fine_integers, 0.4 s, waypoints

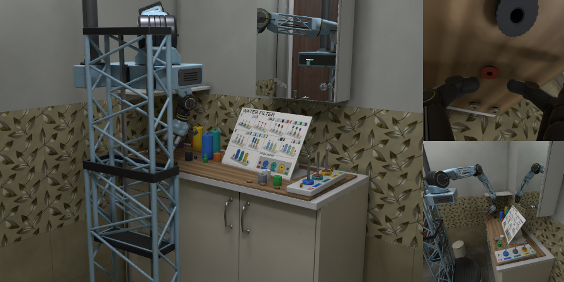R 639 409 907, -11 30 -95, -95 -31 1, 43, tips 0 -35 158, 30 125 157, 0 32 160, -30 125 157. Base. Camera -1349 -1188 1493, 81 55 -20, 56 -83 0
63859,40919,90740,-23723,17316,3940,4335,0,-3450,15818,3034,12461,15712,0,3215,15988,-3034,12495,15681,0,0,0

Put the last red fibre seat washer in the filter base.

64051,42175,87337,-23635,17118,3685,4377,0,-3403,15801,3034,12623,15565,0,3251,15976,-3034,12527,15671,1,0,-1
